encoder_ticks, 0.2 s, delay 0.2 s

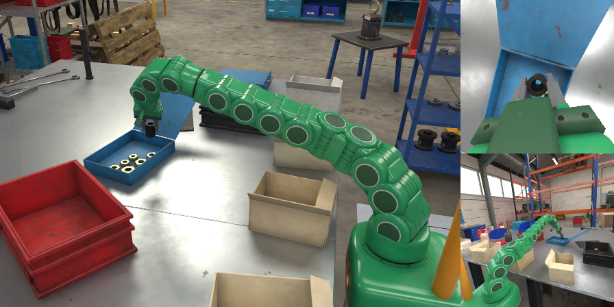R joints 29 24 -13 0 -17 31 70, 908 -272 1012, 18 -42 -89, -97 -24 -8, 36. Camera 302 1016 1688, 20 -85 -49, -97 -24 1
2380,2322,1905,2046,1860,2401,2845,36

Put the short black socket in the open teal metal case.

2366,2335,1910,2037,1844,2410,2840,0
